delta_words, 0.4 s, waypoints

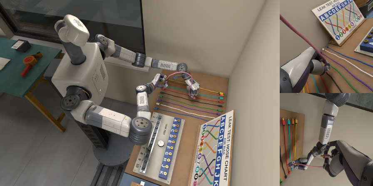R 107 949 764, 91 39 12, -6 -17 98, 0, tips 16 37 103, 26 57 109, 6 46 62, -10 44 56, -22 42 51. L 286 1129 760, 2 95 -31, -68 24 69, 0, tips 12 -39 124, 17 -48 125, 7 -44 66, -10 -42 58, -22 -41 53. Base. Camera 1203, -7 81 58, 100 8 0

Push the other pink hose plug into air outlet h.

R right 1 up 13 away 29 tipaway 2 ccw 1 tipleft 1 open 1t504510495i495488492m500500499r500500500l500500500 L right 3 down 35 away 8 tipaway 0t503492498i501506498m500500500r500500500l500500500
